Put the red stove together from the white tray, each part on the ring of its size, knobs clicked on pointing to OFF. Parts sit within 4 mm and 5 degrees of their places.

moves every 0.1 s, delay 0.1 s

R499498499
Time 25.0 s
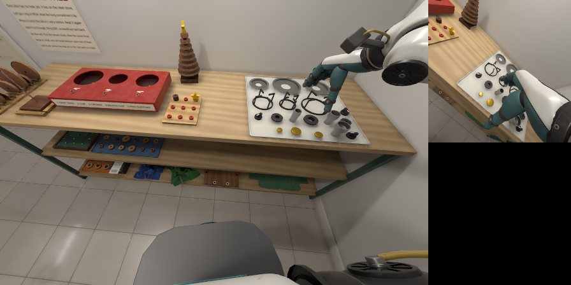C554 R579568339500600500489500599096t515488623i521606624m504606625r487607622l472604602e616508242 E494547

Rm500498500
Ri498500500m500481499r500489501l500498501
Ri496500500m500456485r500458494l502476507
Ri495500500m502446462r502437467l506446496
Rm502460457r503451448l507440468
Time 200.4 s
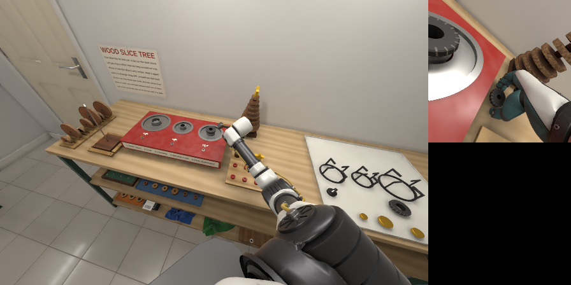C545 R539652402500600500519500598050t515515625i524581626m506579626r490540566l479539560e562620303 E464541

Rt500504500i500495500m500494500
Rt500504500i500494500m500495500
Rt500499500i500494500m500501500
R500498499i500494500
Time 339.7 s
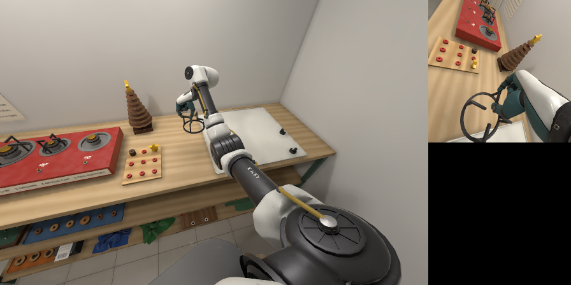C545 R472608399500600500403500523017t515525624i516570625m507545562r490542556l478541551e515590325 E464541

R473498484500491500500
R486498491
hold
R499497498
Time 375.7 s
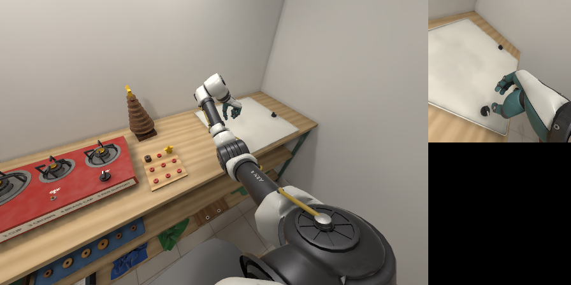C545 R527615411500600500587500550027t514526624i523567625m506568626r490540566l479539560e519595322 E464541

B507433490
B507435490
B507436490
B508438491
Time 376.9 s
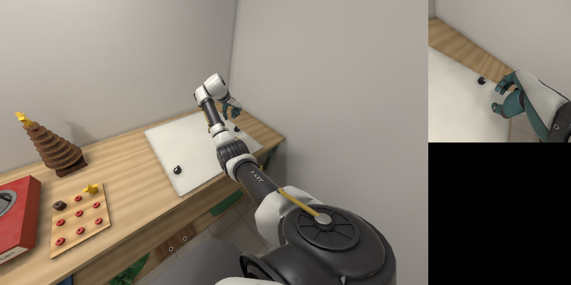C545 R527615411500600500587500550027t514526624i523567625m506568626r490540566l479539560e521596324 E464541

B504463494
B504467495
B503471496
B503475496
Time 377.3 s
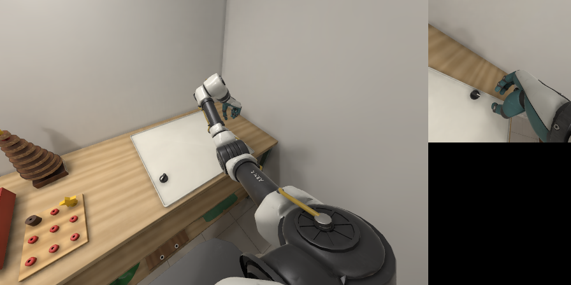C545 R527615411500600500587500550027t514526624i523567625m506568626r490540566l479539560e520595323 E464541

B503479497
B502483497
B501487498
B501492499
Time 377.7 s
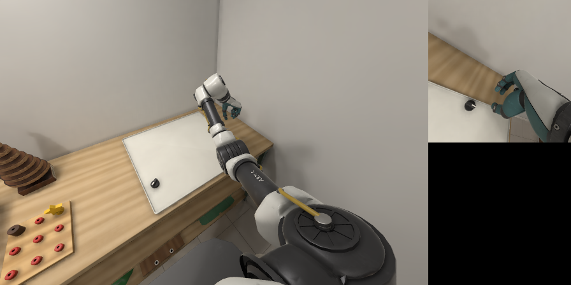C545 R527615411500600500587500550027t514526624i523567625m506568626r490540566l479539560e521595324 E464541

hold
hold
hold
R493511501
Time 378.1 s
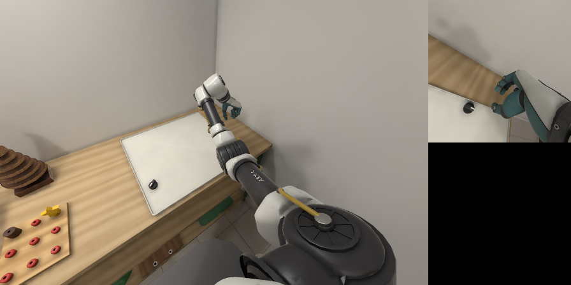C545 R527615411501600500587500550027t514526624i523567625m506568626r490540566l479539560e522596325 E464541

R487526504500499500500
R481540505
R480543505
R485546503501499501500
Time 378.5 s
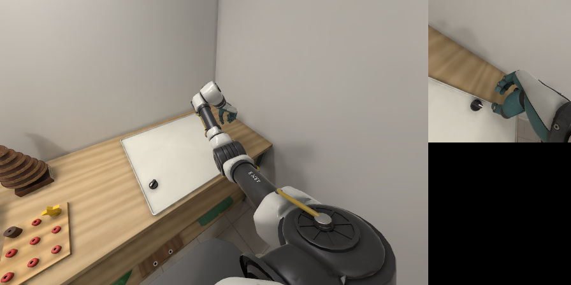C545 R522626413501600500586500551027t514526624i523567625m506568626r490540566l479539560e519596324 E464541

R492545501
R498540499
R500531498500500500500
R500520498
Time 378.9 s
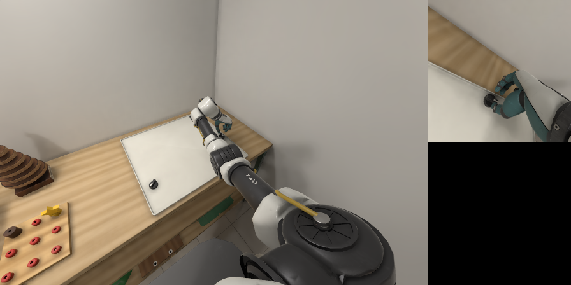C545 R519642414500600500586500551027t514526624i523567625m506568626r490540566l479539560e517598322 E464541

R500513498
R500505498
hold
R500498498
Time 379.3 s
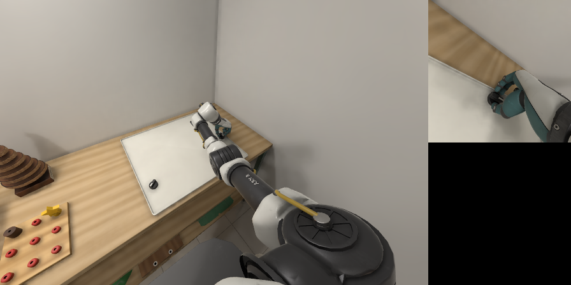C545 R519648414500600500586500551027t514526624i523567625m506568626r490540566l479539560e516598321 E464541

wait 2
Rt501505500i500496500m500494500
hold
Rt500505500i500495500m500494499
Rt500504500i500495500m500494499
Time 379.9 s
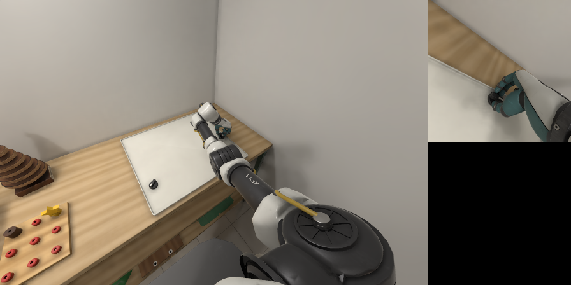C545 R519648414500600500586500551018t515530624i523564625m506562626r490540566l479539560e516598321 E464541

Rt500504500i500495500m500495500
Rt500505500i500495500m500496500
Rt500505500i500495500m500495500
Rt500502500i500499500m500499500
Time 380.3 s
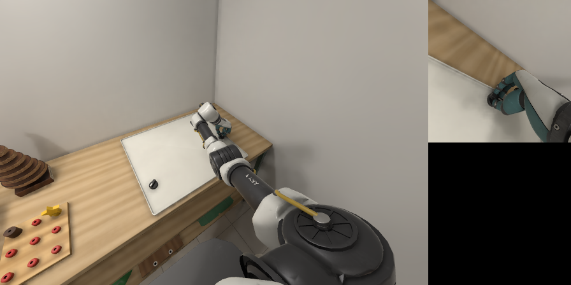C545 R519648414500600500586500551010t515533625i524559626m506558626r490540566l479539560e516598321 E464541

Rt501512496i499495498m500495497r500500499l500501499
Rt502523491i498491496m499491495r500500497l500500497
Rt503528487i497487494m499487493
Rr500500497l501500497
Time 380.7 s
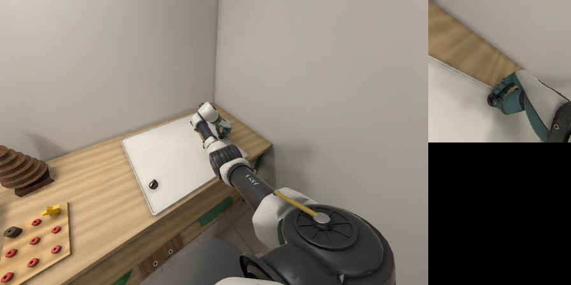C545 R519648414500600500586500551007t515535624i524558625m506557625r490540565l479539559e516598322 E464541

Rt503527488i498485494m500485493r500500497
Rr500500497l501501498
R500492498r500500497l500500498
R500482498
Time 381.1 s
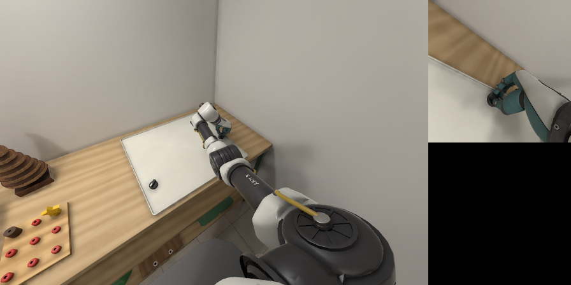C545 R519648414500600500586500551006t515536624i524557625m508557625r490540561l479539555e516598321 E464541

R500473499500496500500i496487495m496485492r500501497l500500498
R500470499500490500500
R500473498500484500500
R500478497500481500500t504527488r499501499l500501499
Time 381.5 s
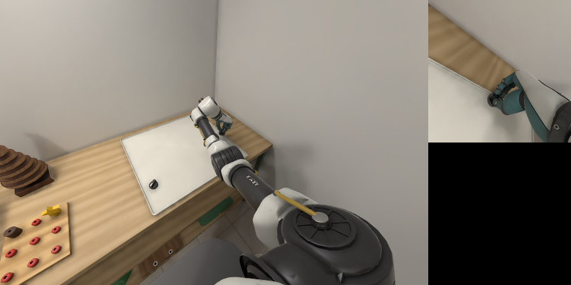C545 R519639414500600500582500558006t515536624i523558625m504556625r491541558l479540553e518600321 E464541

R500481497500479500500
R499484497500479500500
R499485497500479500500t503527488i498485494m502487493r500501499l500501499
R499486497500479500500
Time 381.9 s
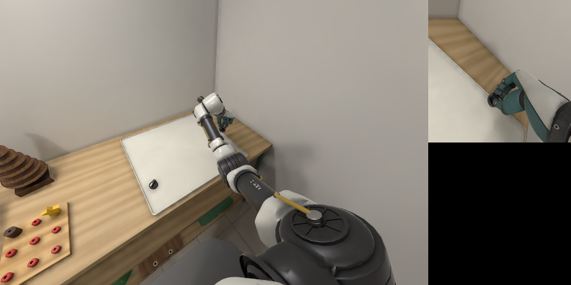C545 R519633413500600500563500578006t515536624i523558626m503556625r490542557l478541552e523605319 E464541

R499486497501478500500
R499487496501479500500
R499487496500479501500
R499488496500479501500
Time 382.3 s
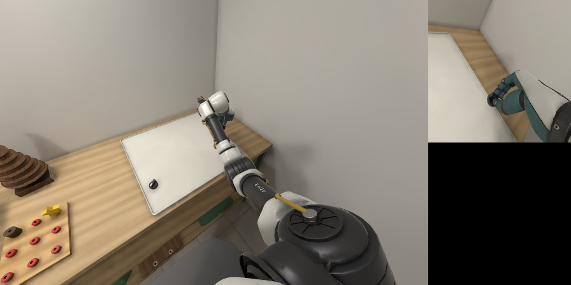C545 R519628413500600500539499592006t516536624i523558625m506556625r490542556l478541551e529609317 E464541

R499488495500479500500
R499489495500479500500
R498488495500479500500
R498489494500478500500
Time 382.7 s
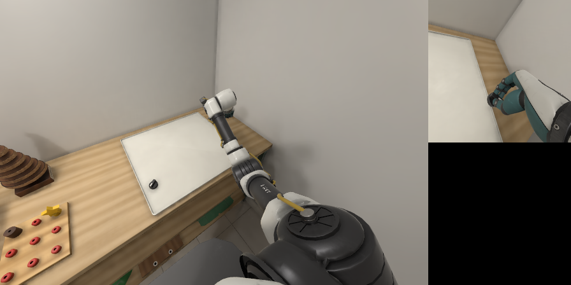C545 R518625411500600500512500599006t516536624i523558625m506556625r490542556l478541551e536610317 E464541

R498489494500479500500
R499490493500479501500
R498490493500479501500
R498490493500478500500
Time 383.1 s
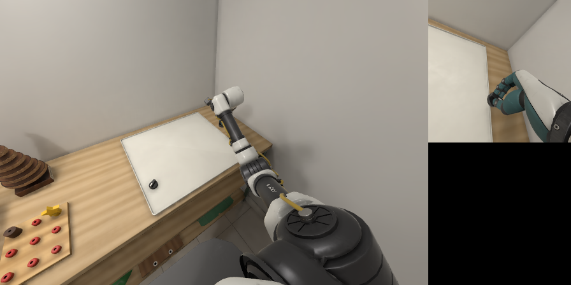C545 R518622409500600500484500599006t516536624i523558625m506556625r490542556l478541551e543610317 E464541

R497490493500479500500
R498491492500479500500
R498491491500479501500t501527488r500501499
R497492491500479501500
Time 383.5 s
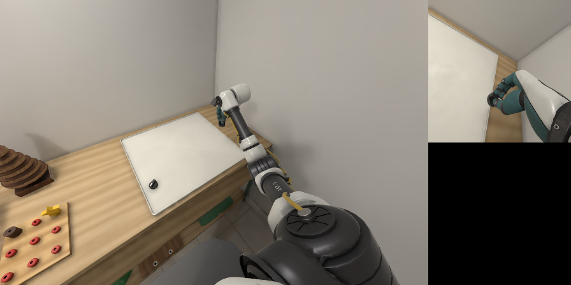C545 R517619407500600500457500590006t516536624i523558625m506556625r490542556l478541551e550607318 E464541

R497492491500479500500
R497493490500479500500
R497493489500479500500
R497493488500479500500
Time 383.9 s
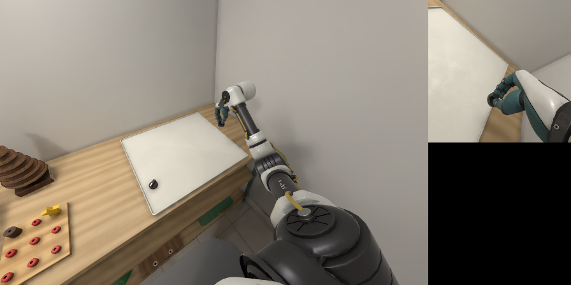C545 R516617404500600500434500575006t515536624i523557625m506556625r490543556l478541551e555605319 E464541

R496494488500479500500
R496494488500478501500
R495496487499478501500
R495496486500479500500
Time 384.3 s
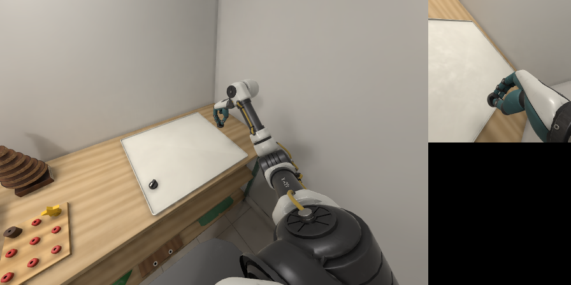C545 R514615400500600500415500553006t515536624i523557625m506556625r490543556l478541551e558602321 E464541

R495496484500479500500
R494497482500479500500
R495497484500483500500
R497498490500490500500
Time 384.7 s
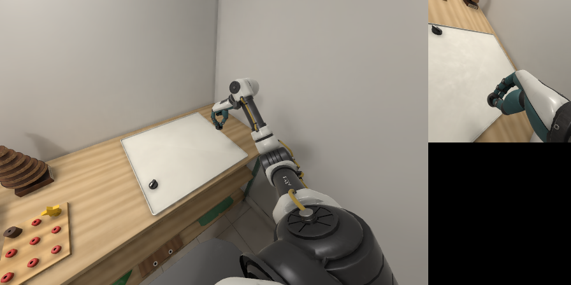C545 R512615394500600500404500528006t515536624i523557625m506556625r490543556l478541551e559600321 E464541

hold
hold
hold
B500501501
B501505503
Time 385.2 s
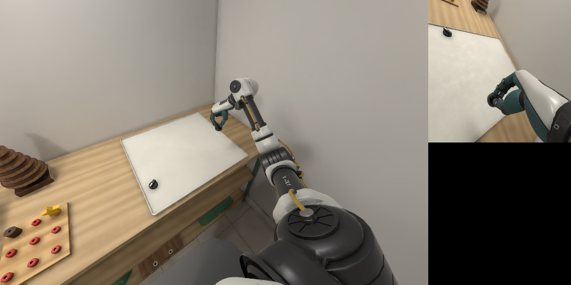C545 R512615393500600500403500523006t515536624i523557625m506556625r490543556l478541551e559600322 E464541

B503511507
B504517512
B505523517
B507529520
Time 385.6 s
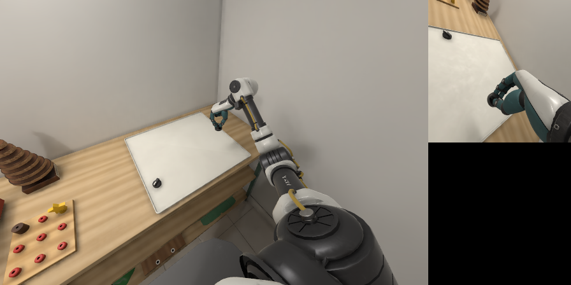C545 R511615393500600500403500523006t515536624i523557625m506556625r490543556l478541551e557600321 E464541

B508535523
B509541527
B509545531
B510550535
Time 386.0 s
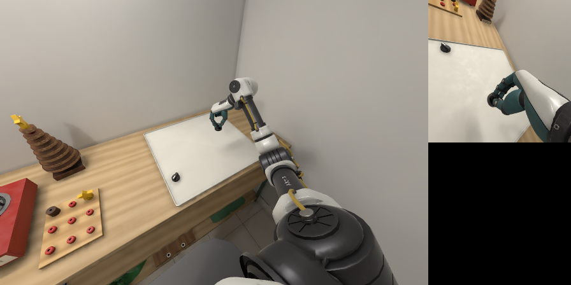C545 R511615393500600500403500523006t515536624i523557625m506556625r490543556l478541551e558600321 E464541

B511554537
B512559540
B513562542
B513566545
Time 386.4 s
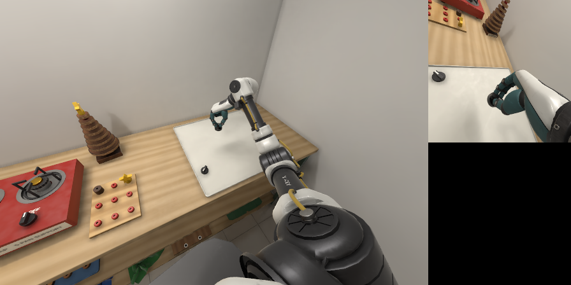C545 R512615393500600500403500523006t515536624i523557625m506556625r490543556l478541551e558600321 E464541

B514569547
B514570548
B514573550
B514574551
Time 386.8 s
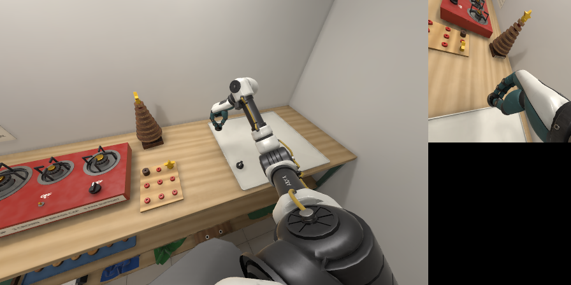C545 R512615393500600500403500523006t515536624i523557625m506556625r490543556l478541551e559600321 E464541

B514576551
B514575551
B514575551
B515575551
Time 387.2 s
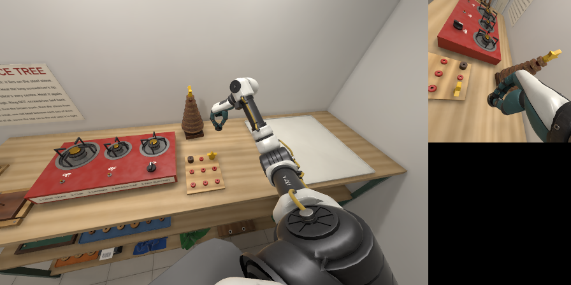C545 R512615393500600500403500523006t515536624i523557625m506556625r490543556l478541551e559600321 E464541

B515573550
B514573550
B513570548
B513567545
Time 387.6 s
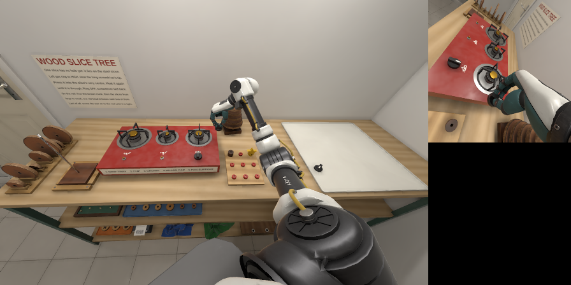C545 R512615393500600500403500523006t515536624i523557625m506556625r490543556l478541551e559600321 E464541

B513563543
B512561542
Rt501526489 B511557540
B511552536
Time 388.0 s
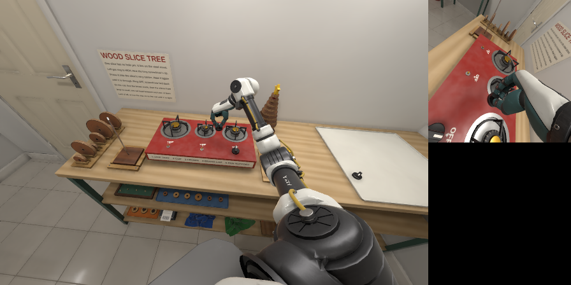C545 R512615393500600500403500523006t515536624i523557625m506556625r490543556l478541551e559600321 E464541

B510548532
B509543529
B508538526
B507533523
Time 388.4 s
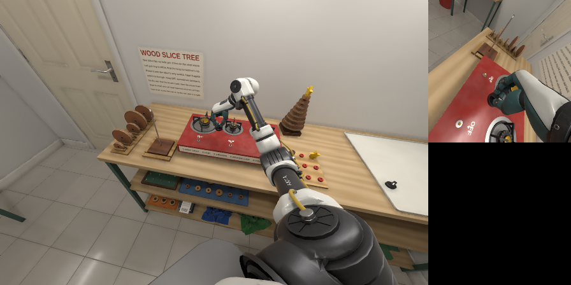C545 R513615393500600500403500523006t515536624i523557625m506556625r490543556l478541551e560600322 E464541

B506527519
B505521514
B504515510
B502509506
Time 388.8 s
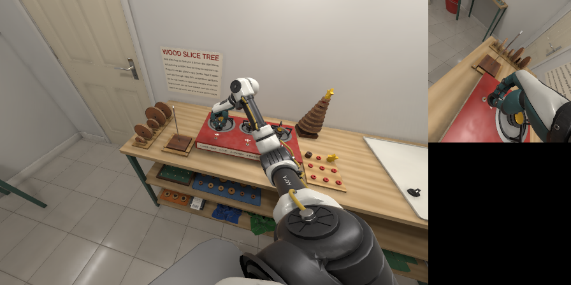C545 R513615393500600500403500523006t515536624i523557625m506556625r490543556l478541551e560600322 E464541

hold
hold
R504510499500499500500
R505522499500498500500
